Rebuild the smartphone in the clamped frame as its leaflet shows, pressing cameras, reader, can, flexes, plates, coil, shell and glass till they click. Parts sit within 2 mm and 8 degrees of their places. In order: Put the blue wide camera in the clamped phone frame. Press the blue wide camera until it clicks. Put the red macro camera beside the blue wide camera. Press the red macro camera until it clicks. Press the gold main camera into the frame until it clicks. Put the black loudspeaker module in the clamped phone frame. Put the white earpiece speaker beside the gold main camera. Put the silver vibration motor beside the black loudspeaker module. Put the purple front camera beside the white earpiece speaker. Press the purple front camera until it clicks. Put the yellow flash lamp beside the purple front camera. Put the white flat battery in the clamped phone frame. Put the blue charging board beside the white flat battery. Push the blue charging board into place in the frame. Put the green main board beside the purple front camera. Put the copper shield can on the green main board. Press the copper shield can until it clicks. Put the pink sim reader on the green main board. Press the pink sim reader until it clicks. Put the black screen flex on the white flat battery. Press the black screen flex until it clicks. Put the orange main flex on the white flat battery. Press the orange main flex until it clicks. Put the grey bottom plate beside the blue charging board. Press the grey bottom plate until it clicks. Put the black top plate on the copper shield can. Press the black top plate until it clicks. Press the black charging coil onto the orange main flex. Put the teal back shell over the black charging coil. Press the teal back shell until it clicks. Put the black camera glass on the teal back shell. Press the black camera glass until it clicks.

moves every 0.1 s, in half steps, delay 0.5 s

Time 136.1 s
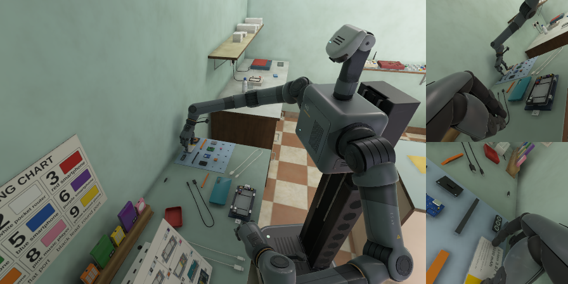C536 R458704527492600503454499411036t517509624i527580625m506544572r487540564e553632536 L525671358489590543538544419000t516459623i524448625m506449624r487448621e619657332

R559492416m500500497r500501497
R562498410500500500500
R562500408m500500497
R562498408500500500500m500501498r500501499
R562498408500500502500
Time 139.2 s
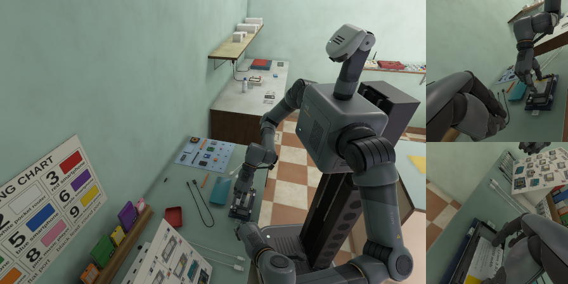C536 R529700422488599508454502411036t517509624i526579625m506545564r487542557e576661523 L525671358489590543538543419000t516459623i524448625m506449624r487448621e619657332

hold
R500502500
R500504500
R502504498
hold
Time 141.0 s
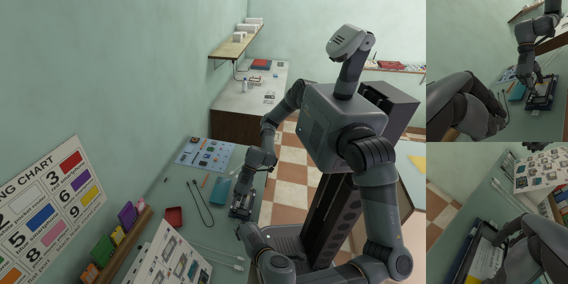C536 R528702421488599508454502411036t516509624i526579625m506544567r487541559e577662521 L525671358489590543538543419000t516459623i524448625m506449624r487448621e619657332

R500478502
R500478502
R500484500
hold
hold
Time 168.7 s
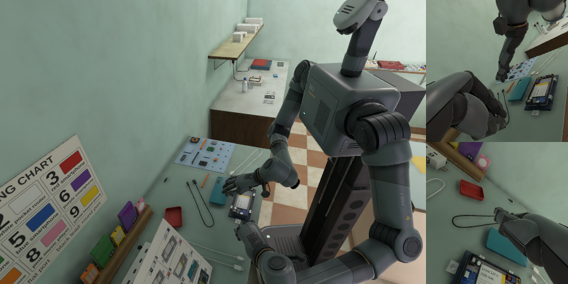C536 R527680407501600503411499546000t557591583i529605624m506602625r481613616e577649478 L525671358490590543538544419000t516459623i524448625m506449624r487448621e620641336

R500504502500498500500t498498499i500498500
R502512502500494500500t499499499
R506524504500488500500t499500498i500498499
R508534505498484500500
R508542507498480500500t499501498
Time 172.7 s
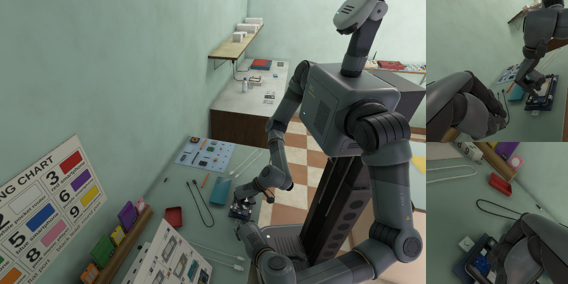C536 R528702410500600501401500516000t524544581i524548624m506543575r487540567e577650493 L525671358490590543538544419000t516459623i524448625m506449624r487448621e620641336

hold
Rt500501505i501508503
Rt498491529i502524505
Rt494467542i504544503
Rt494448533i504543499
Rt496455513i503533495
Rt499473499
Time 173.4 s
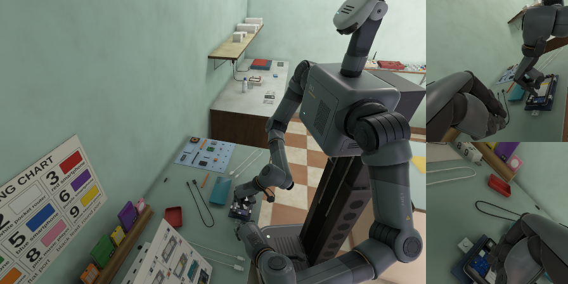C536 R528700410500600501401500516000t523544581i524549625m506543575r487540567e577650493 L525671358490590543538544419000t516459623i524448625m506449624r487448621e620641336

hold
Rt500495499
Rt500503501i500499500
R500492502t500513502i500494501
R498482506i499490500
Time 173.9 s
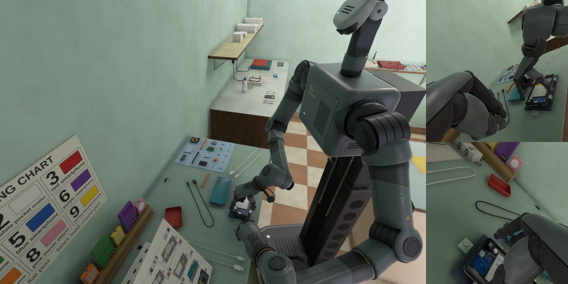C536 R528700410500600501401500516061t517495624i528601625m506543575r487540567e577650493 L525671358490590543538544419000t516459623i524448625m506449624r487448621e620641336

R492482527t500510500i499492499e496496526
R483488553500504500500e497494546
R477494576500506500500i500493492e506492562
R474500592500508500500t499502495i499489485e513490571
R470502600500510500500t500507491i500489486e515484575
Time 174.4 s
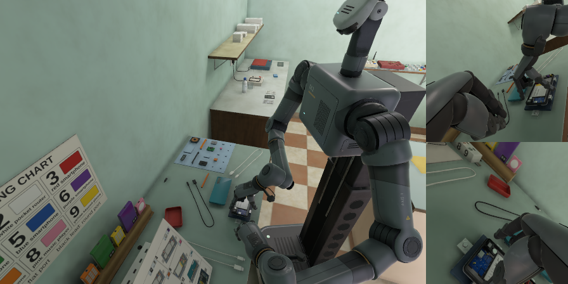C536 R528698411500600501401500516056t517497624i528595627m506543575r487540567e577650493 L525671358490590543538544419000t516459623i524448625m506449624r487448621e620641336

R470502600500508498500t500512485i499490492e515480575
R468502600500508498500t500511487i499490497e517478571
R468502600500510500500t500510493i499491499e518474569
R468502600500508500500t500509498e518470565
R470502600500508500500t500512500i499495500e518468561
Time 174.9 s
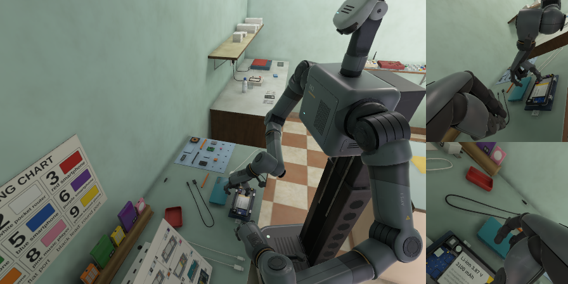C536 R521697432500600501402500522038t517507620i527578612m506543575r487540567e579648510 L525671358490590543538544419000t516459623i524448625m506449624r487448621e620641336

R471502602500510500500i500495500e518466557
R471502602500510500500t500497499i500498499r500500499e517464553
R470502600502508500500t500494499i500499500e515462549
R470502600502508498500t500500499i500499500
R470502600500508498500t500503500
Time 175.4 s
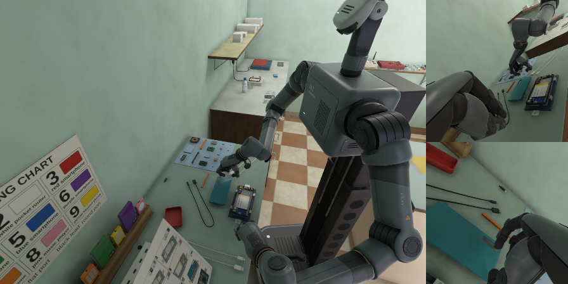C536 R513697460501600500404501529014t517524608i526566609m506543575r487540567e584640529 L525671358490590543538544419000t516459623i524448625m506449624r487448621e620641336

R468502600500508500500t500504500r500500501
R468502600500508500500t500503500e508460534
R471502602500510500500t500501499i500498499r500500499e504460532
R471502602500510500500t500502500i500500501r500500499
R470502598500508500500t500501500i500499500
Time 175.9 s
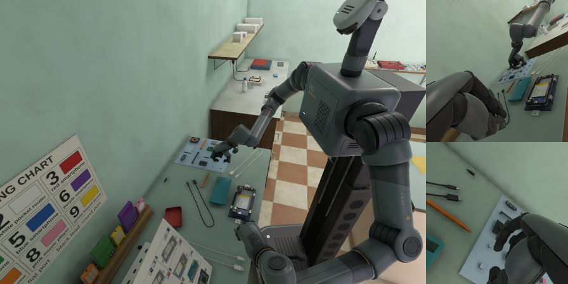C536 R504698488503600500407502537011t517526607i525563609m506543575r487540566e588630543 L525671358490590543538544419000t516459623i524448625m506449624r487448621e620641336

R473510586502506500500t500499501i500501501r500500501
R480522567502506500500t500501500i500501500
R488528539500504500500
R495528514
R500520502
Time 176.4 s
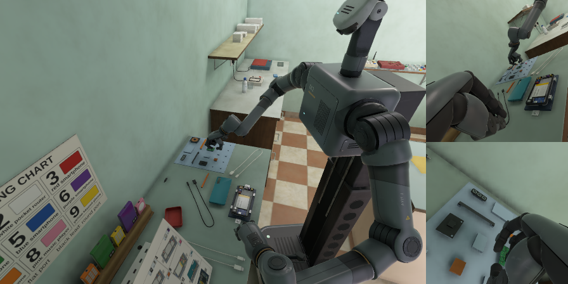C536 R497698514503600500410503544008t517529607i525562609m506543575r487540566e590621549 L525671358490590543538544419000t516459623i524448625m506449624r487448621e620641336

hold
hold
hold
R500506500
R498514500
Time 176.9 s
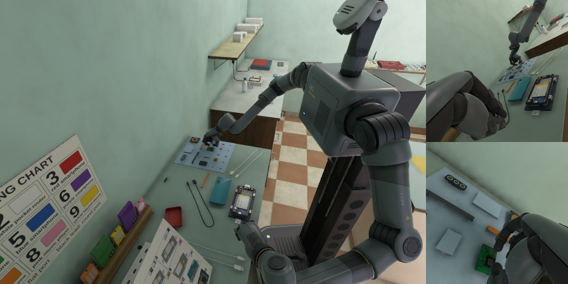C536 R493704526503600500412503547007t517530607i525563609m506543575r487540567e590621550 L525671358490590543538543419000t516459623i524448625m506449624r487448621e620641336

R498516500
R500516500e496504496
R500510500500500502500e496500498
hold
hold
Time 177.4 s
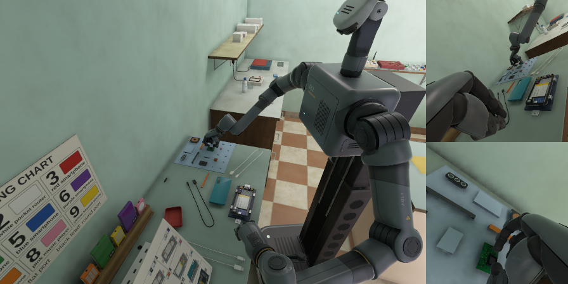C536 R493706526503600500412503547007t517530607i525563609m506543575r487540567e590622549 L525671358490590543538544419000t516459623i524448625m506449624r487448621e620641336

hold
Rt500504500i500495500
hold
Rt500504500i500495500
Rt500499500i500499499
Rt501502499i500497498m500500499r500500499
Rt501504498i500495497m500500497r500500497
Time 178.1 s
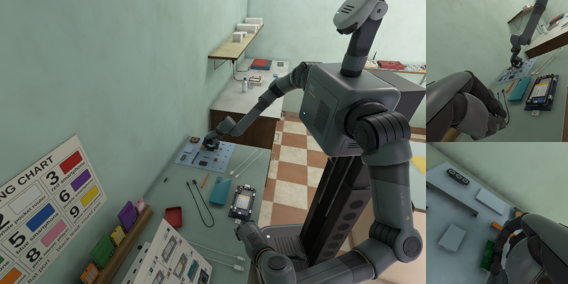C536 R493709526502600500412502547007t517530607i525563609m506543575r487540567e589623548 L525671358490590543538544419000t516459623i524448625m506449624r487448621e620641336

R500494500t501506497i500495497
R500482498t501507497i500494497m500500497r500500497
R507472486m500500497r500500497
R518468465502500500500m500500497r500500497
R530474440504500500500m500500497r500500497
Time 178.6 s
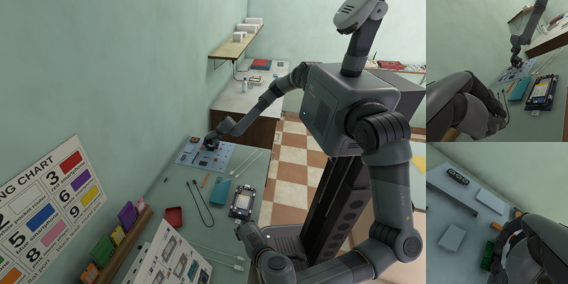C536 R493708526502600500412502547004t517531608i525559609m506544574r487540567e589622548 L525671358490590543538544419000t516459623i524448625m506449624r487448621e620641336

R543486417506500500500
R548496405506500500500m500500497r500501497e505530480
R548498403506500500500e500534474
R546498403504500500500m500500497r500501498e500540468
R548498403504500500500e498542462
